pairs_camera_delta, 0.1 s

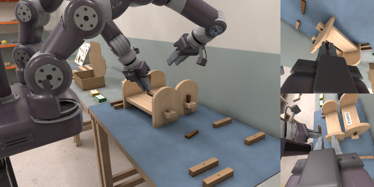R 132 -128 847, -45 42 79, 84 -10 54, 28. L 27 -27 912, 45 66 60, -83 6 56, 14. Base. Camera 476, -5 -94 -33

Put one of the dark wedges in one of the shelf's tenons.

R: position x=+0 y=+0 z=+0 | L: position x=+26 y=-20 z=+0 rotation rx=+13.1 ry=+11.1 rz=+2.7 grip=-3 | base forward=+0 left=+0 turn_left=+0.0
